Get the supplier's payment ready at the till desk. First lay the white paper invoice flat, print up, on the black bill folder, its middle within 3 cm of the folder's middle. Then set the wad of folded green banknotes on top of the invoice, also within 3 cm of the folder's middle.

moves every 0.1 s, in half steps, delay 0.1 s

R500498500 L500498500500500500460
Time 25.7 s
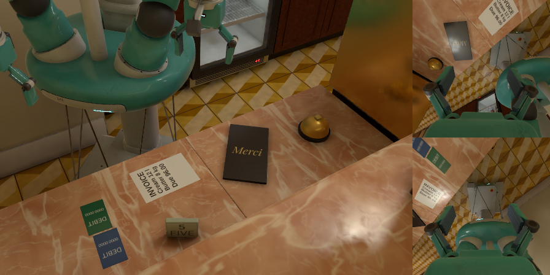C545 R404630410500600500403500525096e378573477 L503618432500600500403500525096e498557503

L495514495498498494460
L484542488498498484460
L476568480495496474460
L470584473493494467460
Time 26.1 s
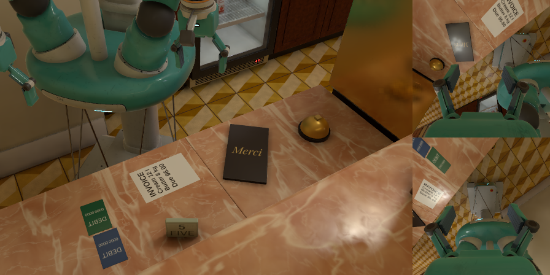C545 R404630410500600500403500525096e378574477 L500627429511599499403511523067e498557501

L468592471493494465460
L468594471493494465460
L468594471493492465462
L466594472493492465500
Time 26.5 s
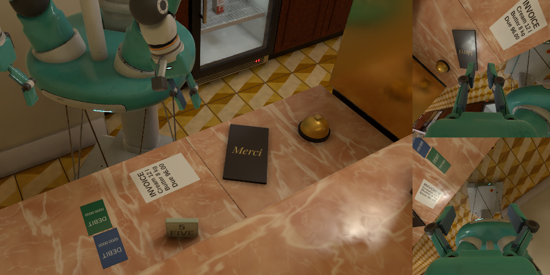C545 R404630410500600500403500525096e378573477 L493648423538593495409538518009e494559484

L466594472492492463500
L465594470492494463500
L467594469493494465500
L468592471493492465500
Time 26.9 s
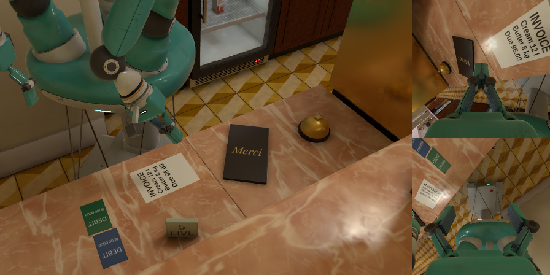C545 R404630410500600500403500525096e378573477 L486669416562578494422562511000e481570457

L471582477492494469500
L474566482493496475500
L485540490496496485500
L493516496
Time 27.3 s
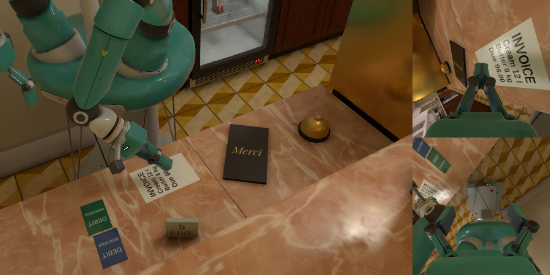C545 R404630410500600500403500525096e378573477 L480684412576565494436576506000e467586440

L500500500499500498500
R501496504
hold
L501510498
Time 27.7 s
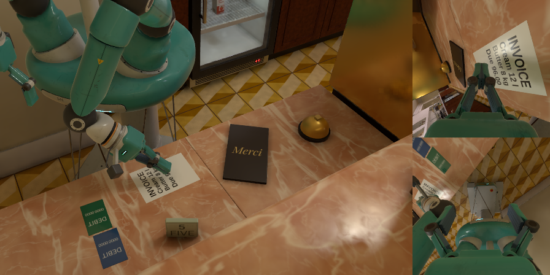C545 R404630410500600500403500525096e378573477 L480684412577564494436577505000e467586440

L503528495501502502500
R500498500 L503534495
L501530498
L499518513
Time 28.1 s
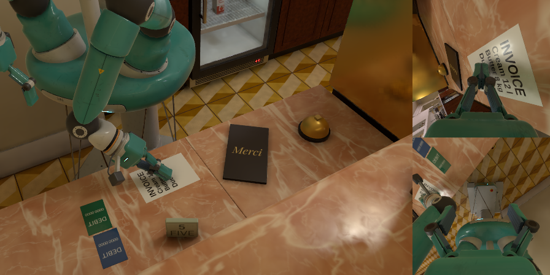C545 R404630410500600500403500525096e378573477 L481691410577564493436577506000e466591437

L495506535
L492506554
L492506562
L492506564
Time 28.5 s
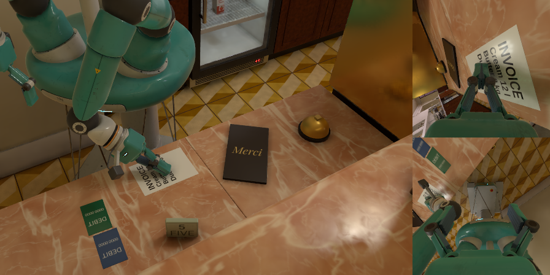C545 R404630410500600500403500525096e378573477 L479691419577564492437577506000e464589438

L490506565
L492506562
L495506557
L497506542
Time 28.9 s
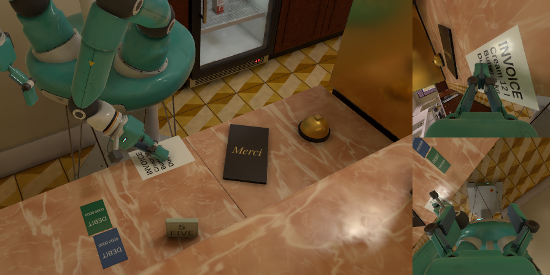C545 R404630410500600500403500525096e378573477 L477691430577564492437577506000e460587440

hold
L501506510
hold
hold
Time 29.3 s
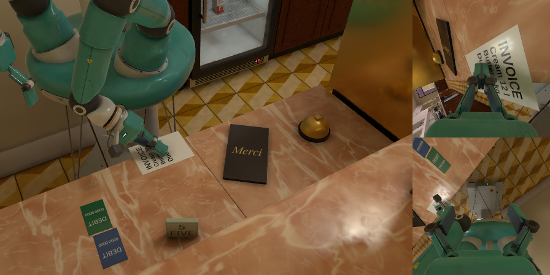C545 R404630410500600500403500525096e378573477 L477691432577564492437577506000e460587440

L500492508
L498472509
L486464508498498494500
L468476511498500484500
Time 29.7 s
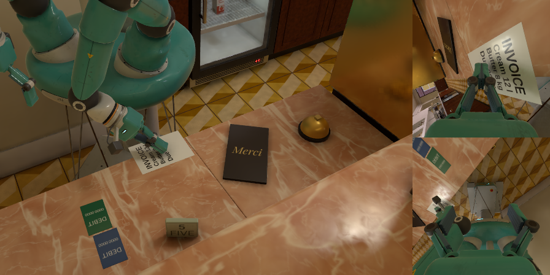C545 R405630410500600500403500525096e378574477 L476686433577563493437578505000e459584443

L450492513499500473500
L438498516498500468500
L431500520497500466500
L429502521497500464500
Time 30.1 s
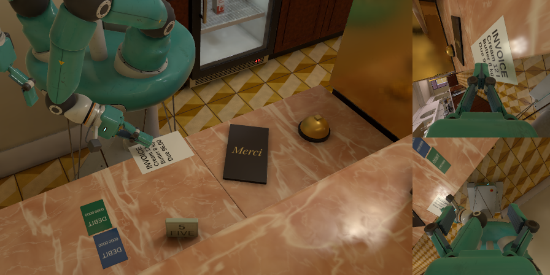C545 R404630410500600500403500525096e378573477 L463686437589544492456590504000e439593442

L433502520497500464500
L437504519497500466526
L450512515497500466500
L473526507497500466500
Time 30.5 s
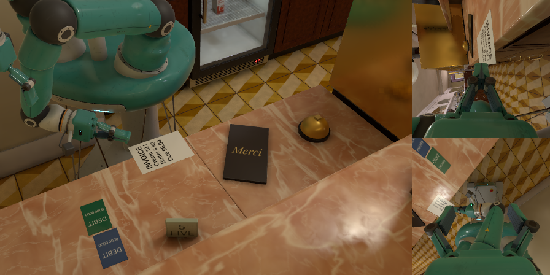C545 R404630410500600500403500525096e378573477 L449688441598519491481598502000e420610445

L490534503496500470500
L499532502498500476500
L501520502498500486500
hold
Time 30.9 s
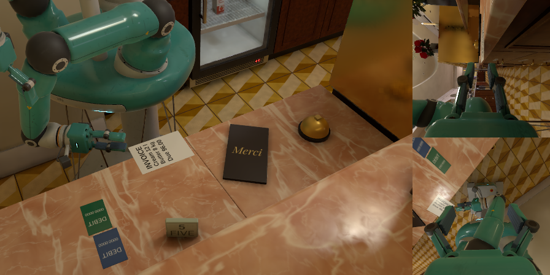C545 R404630410500600500403500525096e378573477 L448694441600501491499600500026e416626443

hold
L502498499500500500500
hold
L504498499
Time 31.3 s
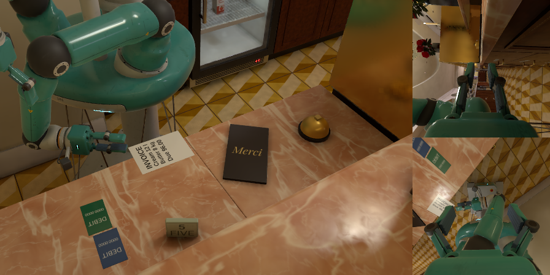C545 R404630410500600500403500525096e378573477 L448694441600500491500600500026e416627443

L520498490
L535498482
L540498479
L536498480499500498500
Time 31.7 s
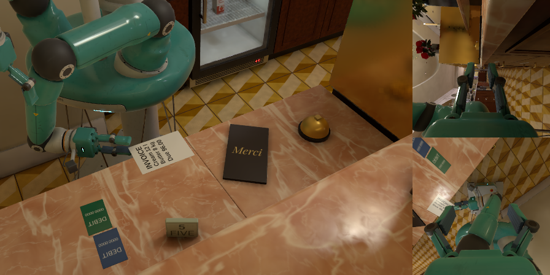C545 R404630410500600500403500525096e378573477 L454694438600500491500600500026e422627439

L522498488
hold
hold
L499498502500500500474
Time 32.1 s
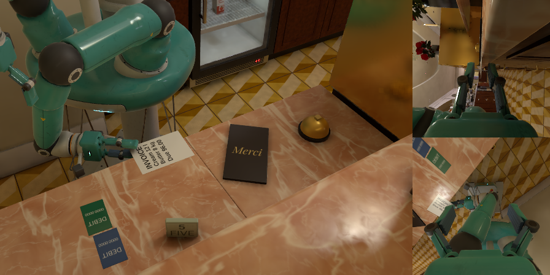C545 R404630410500600500403500525096e378573477 L457694436600500491500600500026e424627437

hold
hold
hold
hold
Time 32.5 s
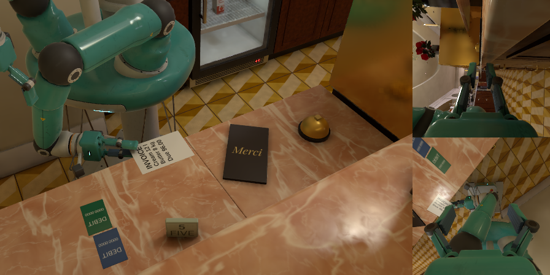C545 R404630410500600500403500525096e378573477 L457695436600500491500600500007e424627437

hold
hold
hold
L501490502
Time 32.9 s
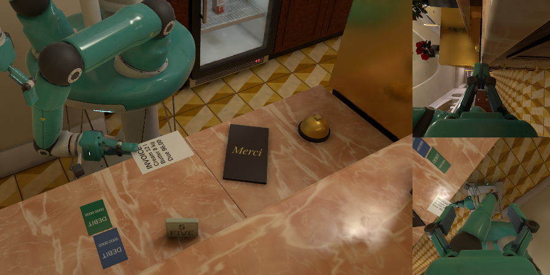C545 R404630410500600500403500525096e378573477 L457694436600500491500600500000e424627437

L500462500
L502436499
L512430499
L520442497
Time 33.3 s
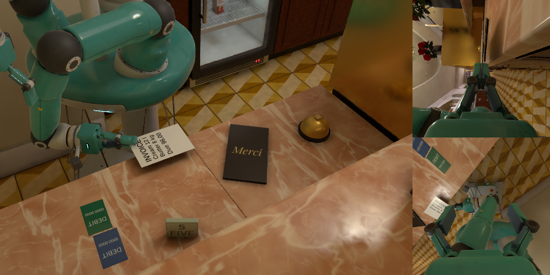C545 R404630410500600500403500525096e378573477 L458684436600500491500600500000e426617438

L514466498
hold
hold
L500498500
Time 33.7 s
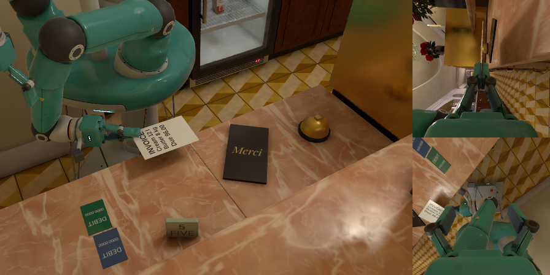C545 R404630410500600500403500525096e378573477 L459680435600500491500600500000e428613438

hold
hold
L501496502
hold
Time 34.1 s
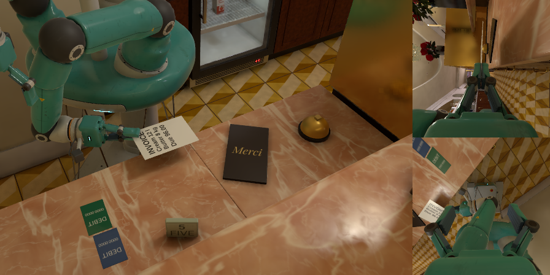C545 R404630410500600500403500525096e378573477 L460680435600499491500600500000e428613438

hold
L504498499500498500500
L530498494501490502500
L559498488500480506500
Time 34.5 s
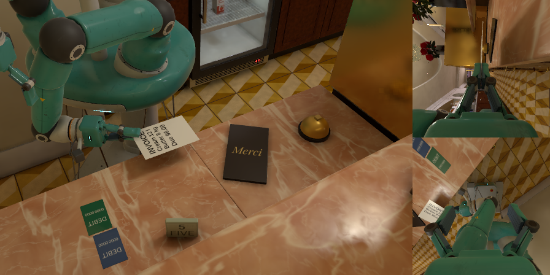C545 R404630410500600500403500525096e378573477 L462680435600500494500600500000e431613437

L585500484498472509500
L599500482496468509500
L603500481496466509500
L604498478498464509500
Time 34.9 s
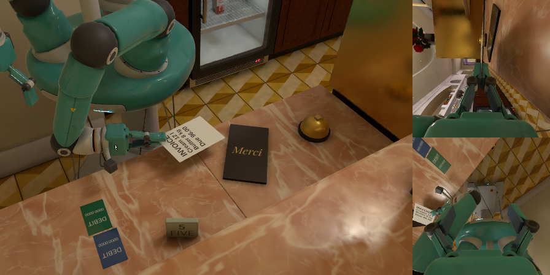C545 R404630410500600500403500525096e378573477 L482680431598507518494600497000e453610429

L604498478498464509500
L604500478496466509500
L602500479496466509500
L598500480498468509500
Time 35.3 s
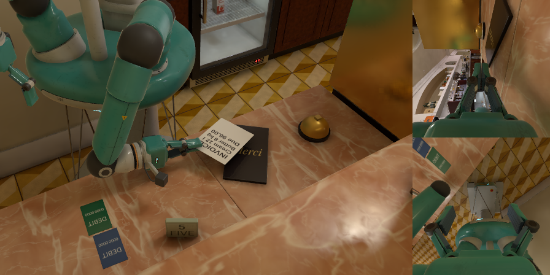C545 R404630410500600500403500525096e378573477 L504680426589514543488599493000e476610428

L583504484498474509500
L561508488498480507500
L531516492499490502500
L510522497
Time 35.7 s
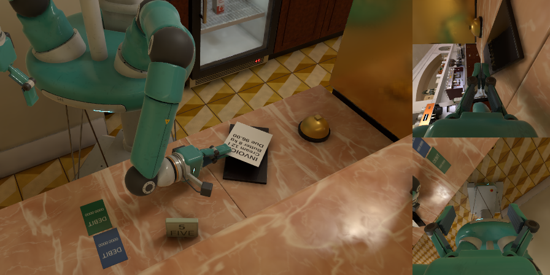C545 R404630410500600500403500525096e378573477 L518683423580518557485598490000e487613428

L500514500
hold
hold
hold
